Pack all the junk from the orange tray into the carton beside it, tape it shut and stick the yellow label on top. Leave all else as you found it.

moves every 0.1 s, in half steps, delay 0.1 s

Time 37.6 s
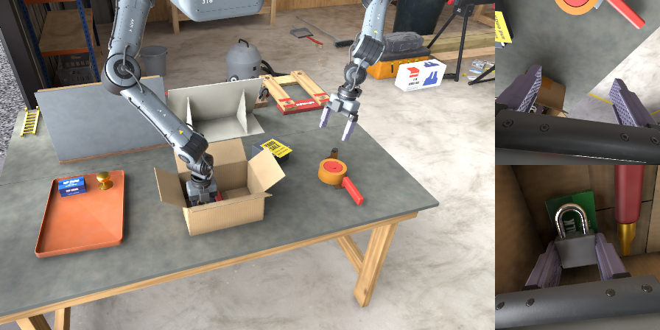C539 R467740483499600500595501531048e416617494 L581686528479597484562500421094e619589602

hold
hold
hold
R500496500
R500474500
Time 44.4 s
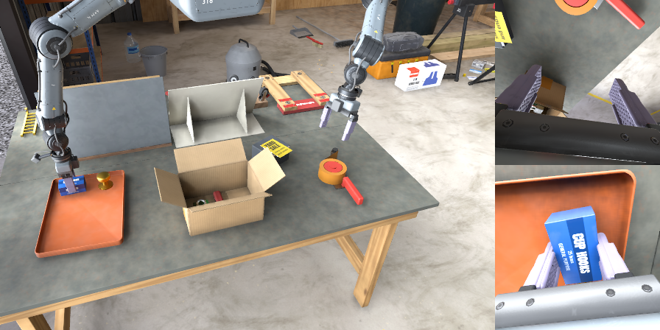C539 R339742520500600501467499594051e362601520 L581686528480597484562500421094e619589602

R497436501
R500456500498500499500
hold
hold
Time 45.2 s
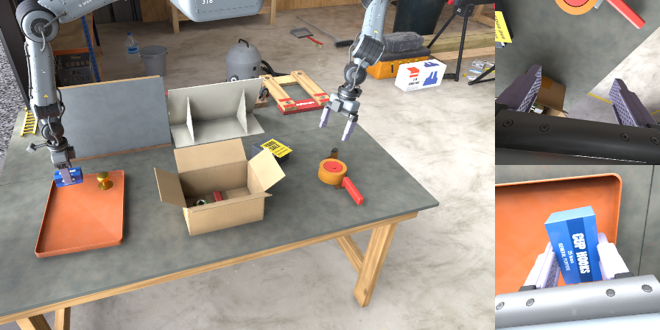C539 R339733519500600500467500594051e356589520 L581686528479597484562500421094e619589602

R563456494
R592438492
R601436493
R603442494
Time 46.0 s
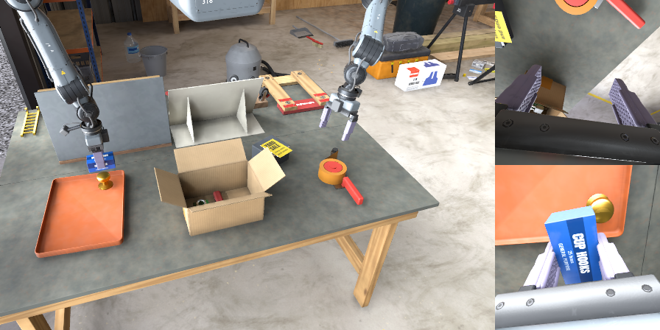C539 R377711517500600500467500594051e351570523 L581686528479597484562500421094e619589602

R610454493
R611454492
R611454492
R613456493
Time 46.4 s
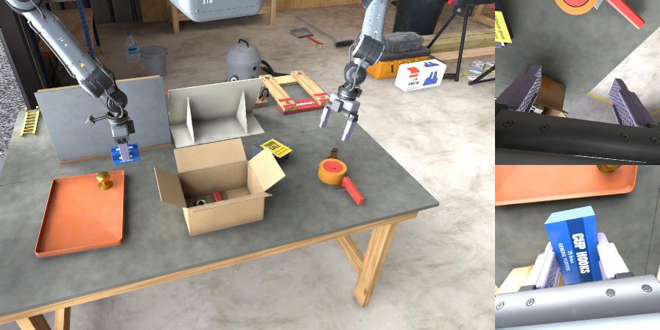C539 R401701515500600499468500595051e352572521 L581686528480597484562500421094e619589602

R613462493e541544446
R614472491e561552429
R617482490
R617496493
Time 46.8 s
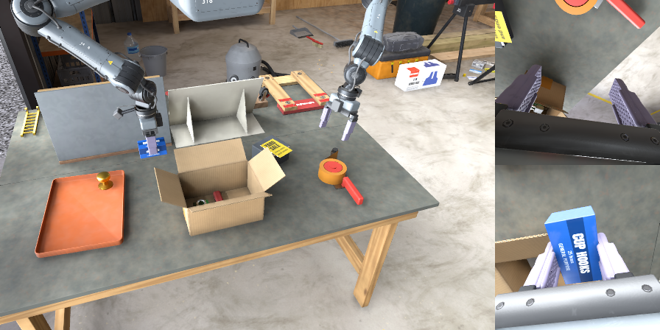C539 R426693513500600499468500595051e361581509 L581686528479597484562500421094e619589602

R617512493502502501500
R616524492
R616530492
R615536494
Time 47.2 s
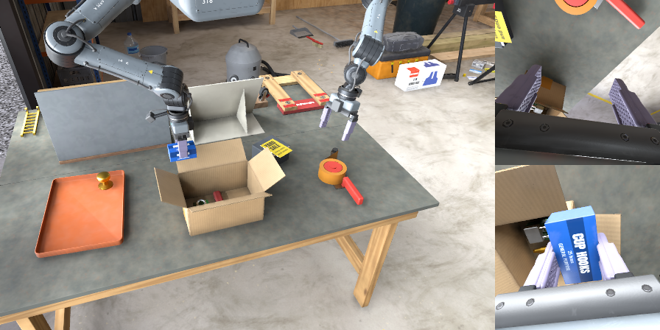C539 R452696511499600500469500595051e383596494 L581686528480597484562500421094e619589602

R612542494e614548477
R606552493e606542489
R594564493e595544503
R582578497e585548515
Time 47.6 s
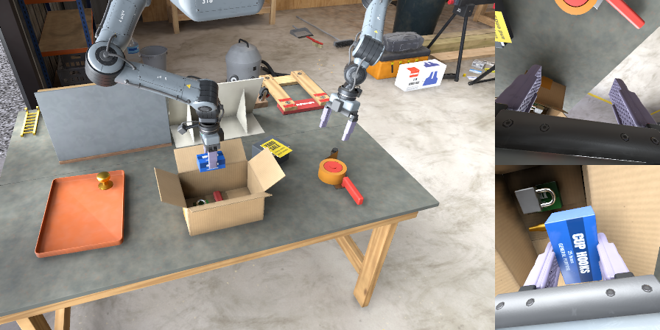C539 R476707509499600500469499595051e409607489 L581686528480597484562500421094e619589602

R575590497e581546522
R569598496e580546531
R561600496e577544539
R544592497e563538539
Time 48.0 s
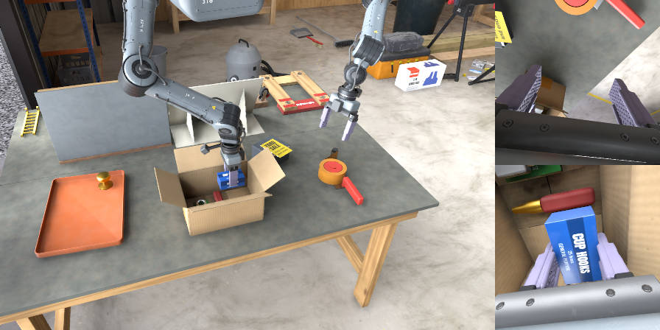C539 R492727509499600501469499595051e428617494 L581686528480597484562500421094e619589602

R520576498e539530532
R501558498e520522524
R496538500e511512516
R496520500
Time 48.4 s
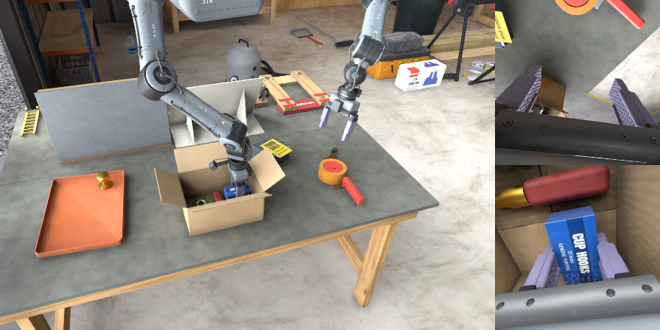C539 R496743508499600500469499595051e439625501 L581686528479597484562500421094e619589602

hold
R499502497
hold
hold
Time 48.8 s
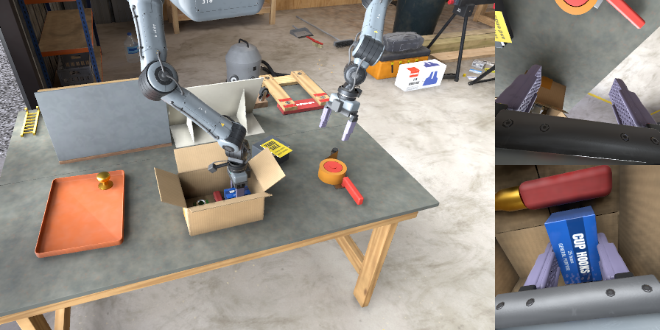C539 R496744509500600500468500595051e439625502 L581686528479597484562500421094e619589602

R500500500500500500500
hold
hold
hold
R500500500500500500514
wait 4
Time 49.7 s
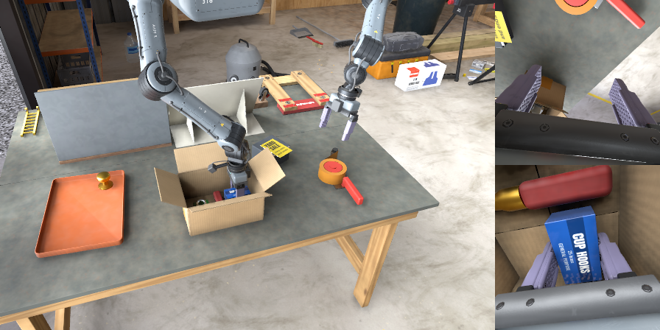C539 R496744509500600500468500595062e439625502 L581686528479597484562500421094e619589602

hold
R500490500
R500468500
R501442498500502500500
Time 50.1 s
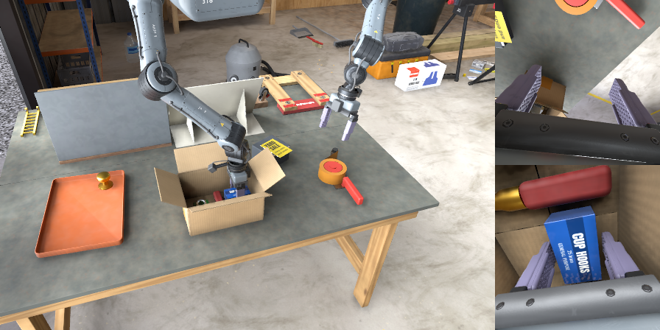C539 R496743509500600500468500595065e439625502 L581686528479597484562500421094e619589602

R499412497
R498392499
R498388499e478456463
R485398502502504501500
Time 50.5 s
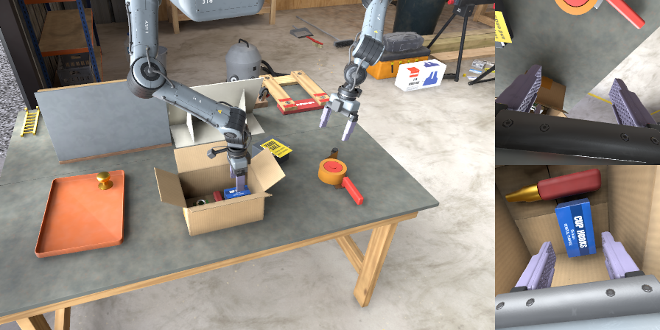C539 R496725508500600500469500595065e432619495 L581686528479597484562500421094e619589602

R450418509501516498500
R413436514501526498509
R395448517502532497500
R393456516502534497500
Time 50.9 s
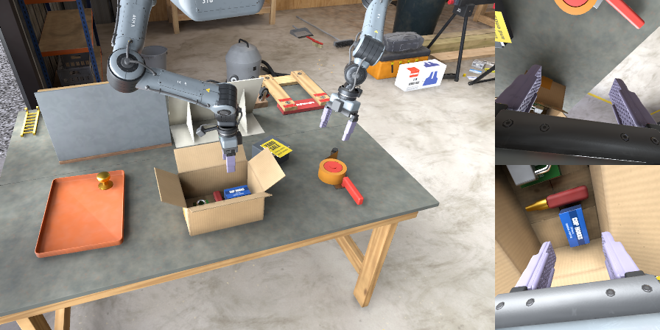C539 R486706510502600500479500598065e418611490 L581686528479597484562500421094e619589602

R391464517502534497500
R390472518500534496500
R388480517500534496500e375448538
R388486517500536496500e378440549
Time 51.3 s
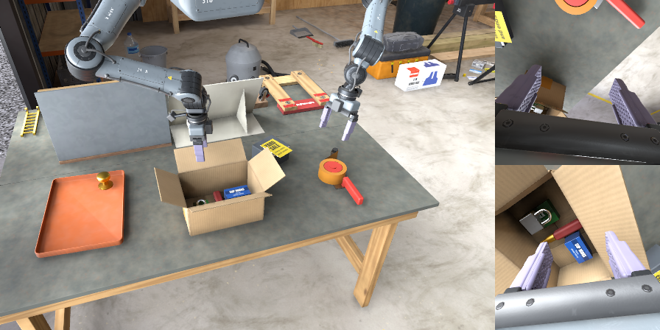C539 R463698513505600500505500600074e391604494 L581686528479597484562500421094e619589602

R388492517499536494500e381434562
R385500518499536494500e390424570
R386506516499536494500
R387510514499534494500
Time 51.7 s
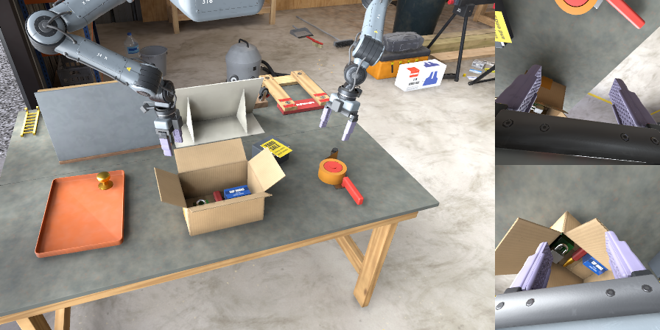C539 R438696517509600497532500595074e366589507 L581686528479597484562500421094e619589602

R389518515498534496500
R390528514496534495500
R393538513496534495500
R394542514496532495500
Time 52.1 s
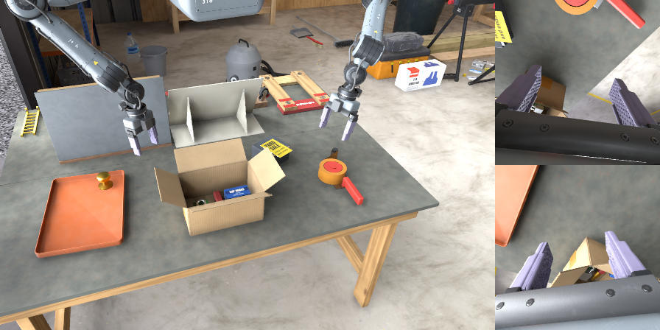C539 R413700521510599493555500583074e353574520 L581686528479597484562500421094e619589602

R397544514496532495500
R395546513495532497500
R397548514495532497500
R399550515495532497500
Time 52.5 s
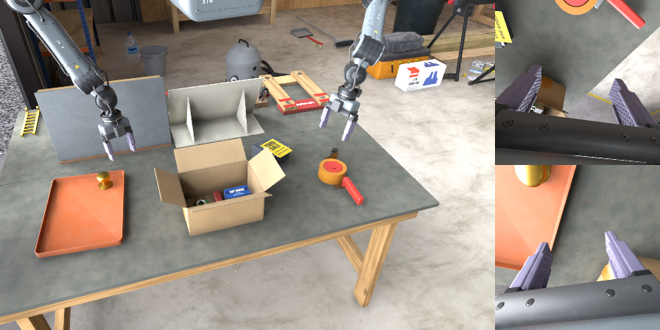C539 R390710524511599488574500567074e351572523 L581686528479597484562500421094e619589602

R397552514497532498500
R415546511497526498500
R456524506498514499500
R490506501
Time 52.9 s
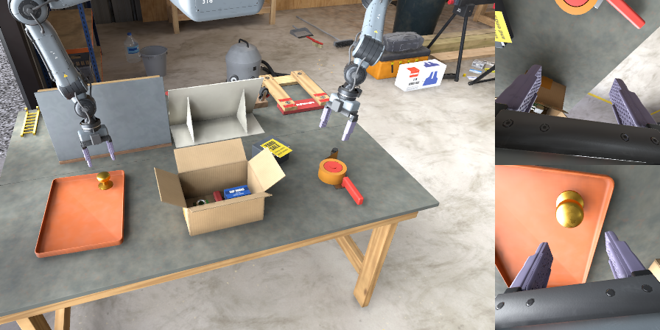C539 R368721527510598482587500549074e352579524 L581686528479597484562500421094e619589602

hold
hold
R501530498
R501560498
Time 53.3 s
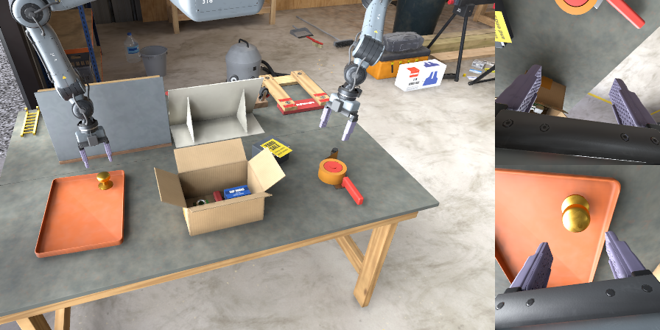C539 R367721527510598482588500547074e352580524 L581686528479597484562500421094e619589602

R503570499e526570493
R500564500e528566494
R499552497497500501500
R500538500
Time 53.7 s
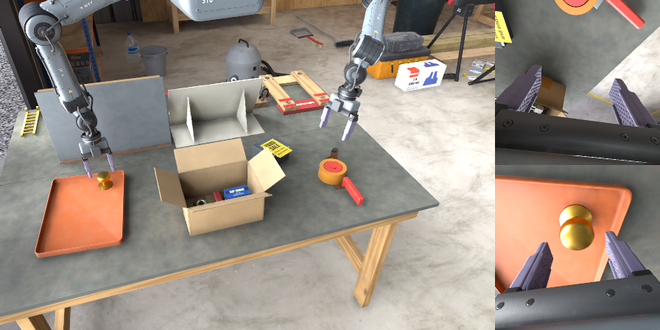C539 R367735527510598482588500547074e357593522 L581686528480597484562500421094e619589602

R500520500
hold
R498500499
R499500502502500501460
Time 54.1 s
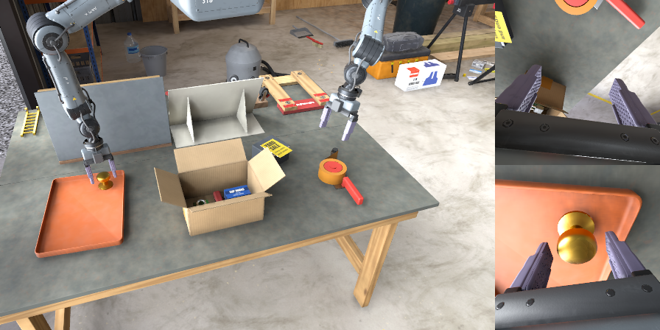C539 R367740526510598481588501547074e359599523 L581686528479597484562500421094e619589602

R499500502500500500460
R500500500500500500460
hold
hold
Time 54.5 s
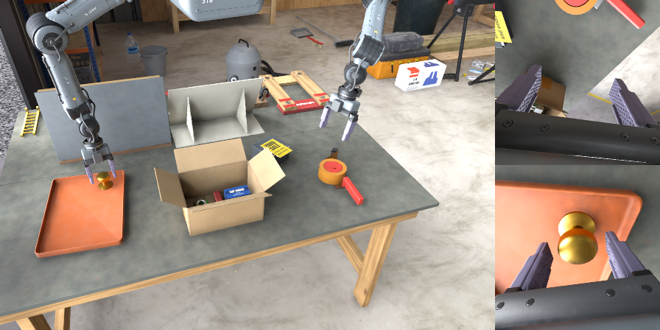C539 R367741527509598481588501547073e359599523 L581686528479597484562500421094e619589602

R500500500500500500467
hold
hold
R498496499
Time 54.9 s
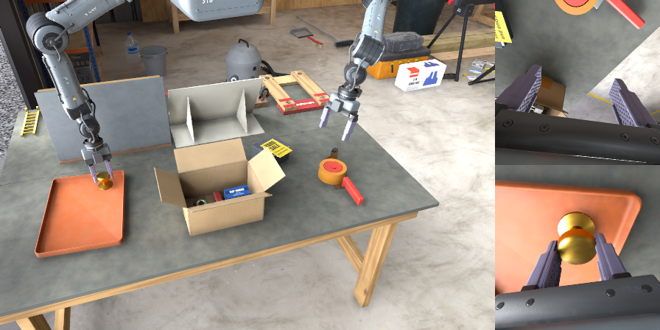C539 R367741527509598481588501547047e359599523 L581686528479597484562500421094e619589602

R498482499
R500464500
R500446500
R501436498
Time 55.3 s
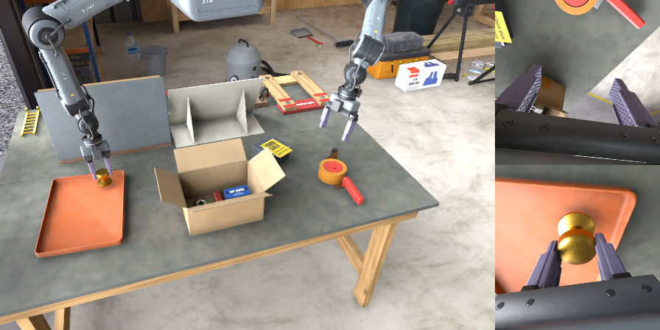C539 R367735527509598482588501547047e357595523 L581686528479597484562500421094e619589602

R499456497
R500484500
hold
hold
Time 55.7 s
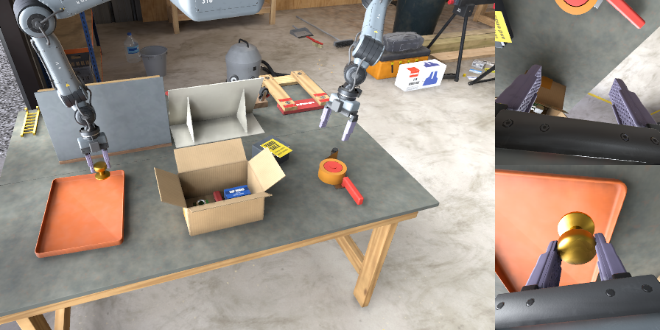C539 R367728527509598482588500547047e354586523 L581686528479597484562500421094e619589602

hold
hold
R536468492500502500500
R572436479
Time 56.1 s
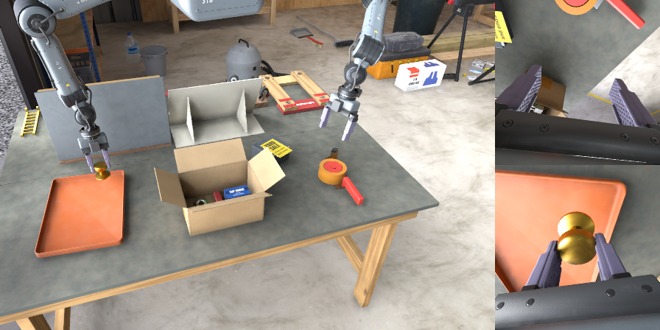C539 R368727527509598482588501547047e354586523 L581686528479597484562500421094e619589602

R588424472500502500500
R589426475501504498500
R590430476
R594434474498504499500
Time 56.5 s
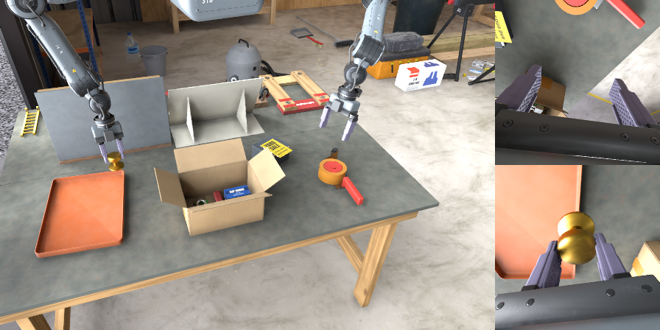C539 R387711521509598482589500545047e351574523 L581686528479597484562500421094e619589602

R594436474498504499500
R594436474501504498500
R594438474
R597444473500502500500
